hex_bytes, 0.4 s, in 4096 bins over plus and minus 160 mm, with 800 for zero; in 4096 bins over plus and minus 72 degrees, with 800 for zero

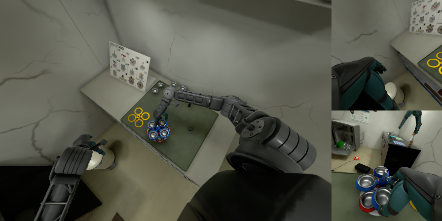R -28 732 283, 16 95 -28, -86 -1 -51, 34, tips 15 12 124, 15 78 126, 7 45 63, -10 42 56. L -346 566 95, 0 100 0, 76 0 -65, 96, tips 15 12 123, 21 -106 124, 4 -106 125, -13 -107 122. Base. Camera 1673, 0 89 45, 100 0 0

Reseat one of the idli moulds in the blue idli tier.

8008008008008008008C08017A18008008717EE8007F28468077F9846800800800800800800000800800800800800800800800800800800800800800800
